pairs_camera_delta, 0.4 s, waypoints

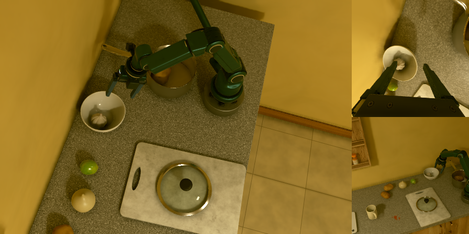R -182 -77 1467, -39 45 80, 91 6 41, 73. Camera 1422, 10 -43 -90

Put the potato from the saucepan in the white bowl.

position x=+124 y=-108 z=+57 rotation rx=-1.5 ry=+14.5 rz=+18.3
